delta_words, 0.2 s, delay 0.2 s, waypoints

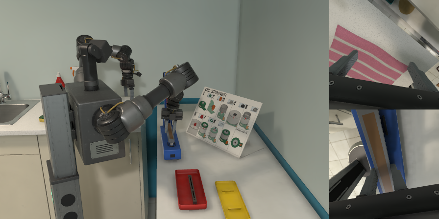R 16 669 1578, -12 99 1, 99 12 7, 29. L -238 584 1945, 0 100 0, 41 0 -91, 110. Camera 1618, -1 33 94, 100 2 0

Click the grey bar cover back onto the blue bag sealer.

R right 1 down 16 tipaway 0 close 29 L right 1 near 1 ccw 1
